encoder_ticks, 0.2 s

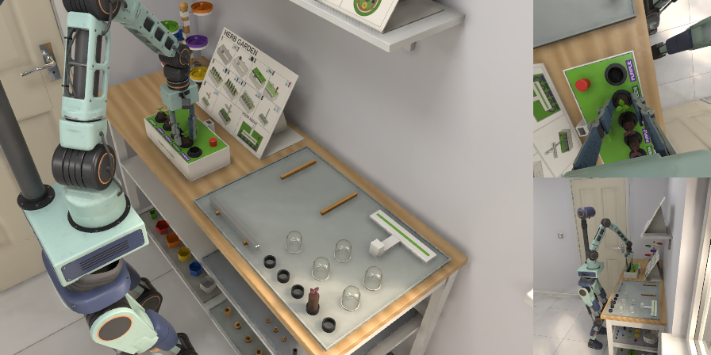R joints -41 24 -11 117 8 40 115, 389 225 109, -1 0 -100, -100 0 1, 40. Torso joints 409. Base. Camera -151 -935 1058, 44 60 -67, 80 -60 0
1579,2325,1922,3378,2136,2498,3361,40,409,0,0,2048

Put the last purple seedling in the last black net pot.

1578,2317,1920,3377,2133,2508,3363,40,409,0,0,2048
